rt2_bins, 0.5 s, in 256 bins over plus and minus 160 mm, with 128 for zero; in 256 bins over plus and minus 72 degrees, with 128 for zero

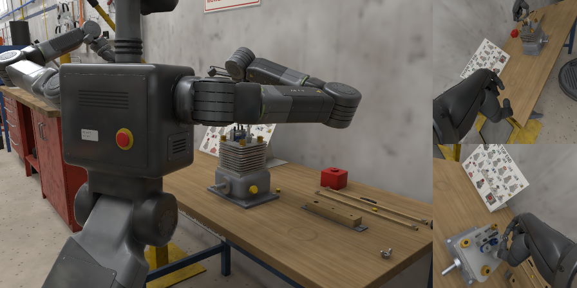R 417 -150 1008, 0 -1 -100, 100 3 0, 7, tips 18 31 106, 18 62 108, 7 44 64, -10 42 58, -22 41 52. L 412 362 1114, 0 0 -100, -50 87 1, 12, tips 17 -28 106, 17 -67 108, 6 -43 74, -10 -40 66, -21 -39 59. Base. Camera -688 -572 1233, 87 42 -24, 43 -90 -1

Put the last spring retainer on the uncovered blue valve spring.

0 130 128 124 130 128 129 246 128 128 128 128 128 128 128 128 128 128 128 128 128 128 128 128 128 128 128 128 128 222 128 128 128 128 128 128 128 128 128 128 128 128 128 128 128 128 128 128
